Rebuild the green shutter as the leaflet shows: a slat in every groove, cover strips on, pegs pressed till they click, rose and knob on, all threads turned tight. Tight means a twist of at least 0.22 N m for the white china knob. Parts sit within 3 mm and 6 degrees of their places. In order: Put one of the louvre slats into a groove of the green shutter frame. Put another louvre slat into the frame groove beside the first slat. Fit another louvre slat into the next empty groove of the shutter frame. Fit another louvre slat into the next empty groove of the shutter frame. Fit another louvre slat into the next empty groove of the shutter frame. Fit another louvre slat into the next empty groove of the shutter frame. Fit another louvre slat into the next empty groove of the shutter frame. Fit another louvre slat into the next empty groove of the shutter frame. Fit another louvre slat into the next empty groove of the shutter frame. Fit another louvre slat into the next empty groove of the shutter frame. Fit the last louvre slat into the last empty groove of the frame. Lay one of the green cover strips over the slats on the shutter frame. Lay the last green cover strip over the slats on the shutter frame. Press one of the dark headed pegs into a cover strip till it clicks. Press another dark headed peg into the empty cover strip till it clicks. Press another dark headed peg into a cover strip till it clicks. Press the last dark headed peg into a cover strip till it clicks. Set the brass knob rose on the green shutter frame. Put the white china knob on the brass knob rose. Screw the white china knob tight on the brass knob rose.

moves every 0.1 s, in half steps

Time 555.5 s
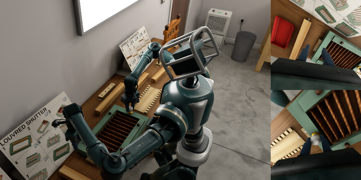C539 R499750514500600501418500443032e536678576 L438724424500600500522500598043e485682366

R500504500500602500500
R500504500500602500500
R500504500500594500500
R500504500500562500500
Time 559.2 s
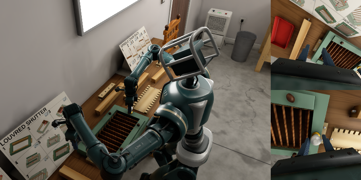C539 R499751514500600501500499600042e536682577 L438724424500600500522500598043e485682366

R500500500500394500500
R500500500500392500500e499498498
R500500500500418500500
R500500500500460500500
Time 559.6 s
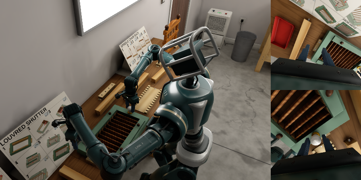C539 R499751514500600501433499574042e536682577 L438724424500600500522500598043e485682366

R500502500500490500500
hold
R500500500500500500460
R500500500500500500460
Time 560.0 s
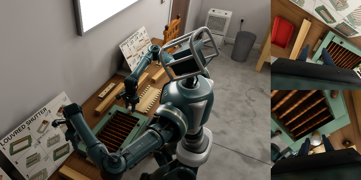C539 R499751514500600501430499571041e536683577 L438724424500600500522500598043e485682366

R500500500500500500460
R500500500500500500466
hold
hold
R500500500500524500500
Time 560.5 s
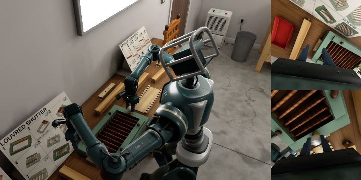C539 R499751514500600501429499571032e536683577 L438724424500600500522500598043e485682366

R500500500500568500500
R500500500500598500500
R500500500500604500500
R500500500500606500500e499492498
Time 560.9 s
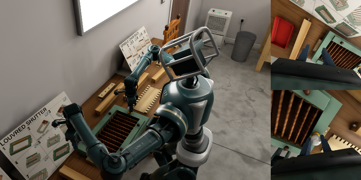C539 R499751514500600501485499599032e536683577 L438724424500600500522500598043e485682366

R500500500500608500500
R500500500500608500500
R500500500501608502500
R500500500501606502500
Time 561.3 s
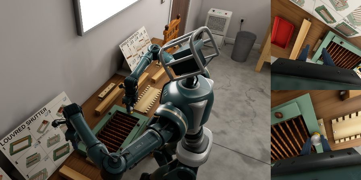C539 R499751514500600501561499579032e536682577 L438724424500600500522500598043e485682366

R500500500500606500500
R500500500500606500500e499492498
R500498500500608500500
R500498500500608500500
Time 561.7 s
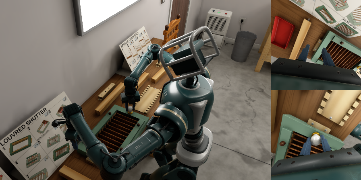C539 R499751514500600501599499511032e536681576 L438724424500600500522500598043e485682366

R500498500501606502500
R500498500501606502500 L500500500
R500498500501608502500
R500498500501606502500e499494498
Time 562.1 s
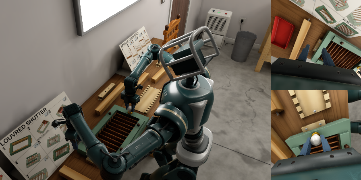C539 R499751514501600501577500436032e536681576 L438724424500600500522500598043e485682366

R500498500501608502500
R500498500501608502500
R502498499501606502500e501488497
R502498499501606502500
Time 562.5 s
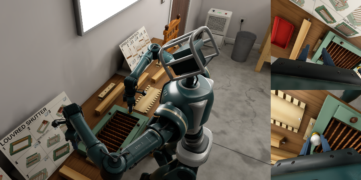C539 R499751514500600500507500400032e536680576 L438724424500600500522500598043e485682366

R502498499503608501500
R502498499502606499500
R502498499502608499500
R502498499502606499500
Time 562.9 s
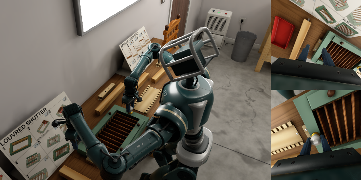C539 R499751514500600501433500426032e536679576 L438724424500600500522500598043e485682367

R502498499500606500500
R502498499500608500500
R502498499500608500500
R502498499500584500500e498490496
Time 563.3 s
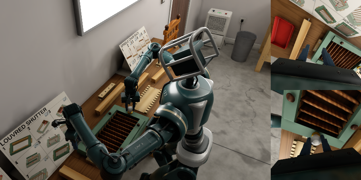C539 R499751514500600501401500487032e536678576 L438724424500600500522500598043e485682367

R502498499500540500500
R500498500500510500500
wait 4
R501496497
hold
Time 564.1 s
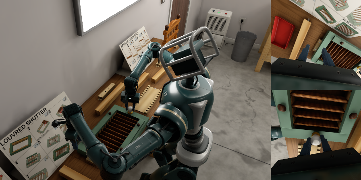C539 R499751514500600501401500515032e536677576 L438724424500600500522500598043e485682366

hold
R501496497500500500510
hold
R500496500
hold
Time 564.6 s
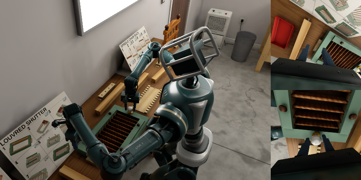C539 R499750513500600501401500515042e536677575 L438724424500600500522500598043e485682366

R499502503500476500500
R500502500500434500500
R500500500500404500500
R500500500501394497500
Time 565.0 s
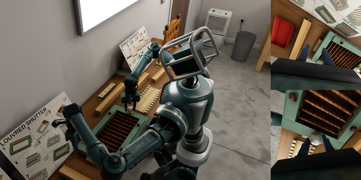C539 R499750514500600501404500473042e536678576 L438724424500600500522500598043e485682366

R500500500501392497500
R500500500500392500500e500500500
R500500500500394500500
R500500500500394500500
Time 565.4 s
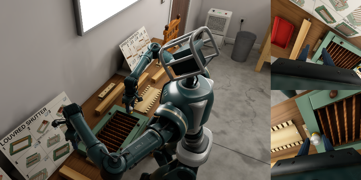C539 R499750514500600501454501411042e536679576 L438724424500600500522500598043e485682366

R500500500500394500500
R500500500500392500500
R500500500499394498500
R500500500499392498500
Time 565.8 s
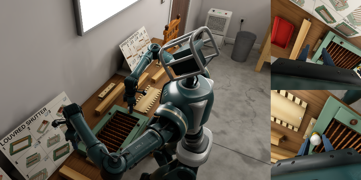C539 R499750513500600501532501405042e536680576 L438724424500600500522500598043e485682366

R500500500500392500500e499500498
R500500500500394500500
R500500500500394500500
R500500500500394500500
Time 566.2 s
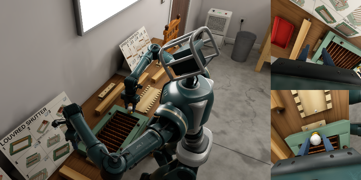C539 R499751513500600501590500457042e536681576 L438724424500600500522500598043e485682366

R500500500500392500500
R500500500499392498500e499496498
R500500500501392497500
R500500500500394500500
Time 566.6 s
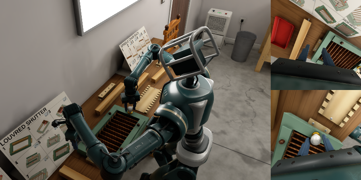C539 R499751513500600501596499527042e536681576 L438724424500600500522500598043e485682366

R500500500500394500500
R501500502500392500500
R500500500500394500500
R500500500500392500500
